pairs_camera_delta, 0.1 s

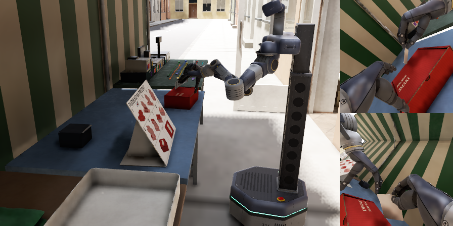R 118 -251 2084, -67 64 -38, -38 -73 -57, 0, tips 16 42 123, 21 53 125, 4 51 125, -12 47 121, -28 49 109. L 119 -168 1978, -40 82 41, 71 56 -42, 96, tips 15 13 123, 21 -103 125, 4 -106 126, -12 -107 122, -28 -104 102. Base. Camera 1398, -1 -95 -31

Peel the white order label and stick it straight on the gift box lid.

R: position x=+0 y=+0 z=+0 rotation rx=+0.0 ry=+0.1 rz=-0.1 thumb thumb_x=+1 thumb_y=+11 thumb_z=-4 index index_x=-1 index_y=-6 index_z=-3 middle middle_x=+0 middle_y=-5 middle_z=-3 ring ring_x=-1 ring_y=+0 ring_z=+0 little little_x=+1 little_y=+0 little_z=+0 | L: position x=-5 y=-23 z=+0 thumb thumb_x=+1 thumb_y=-1 thumb_z=+1 index index_x=+0 index_y=-2 index_z=-1 middle middle_x=+0 middle_y=+0 middle_z=+0 ring ring_x=+0 ring_y=+0 ring_z=+0 little little_x=+0 little_y=+0 little_z=+0 | base forward=+0 left=+0 turn_left=+0.0
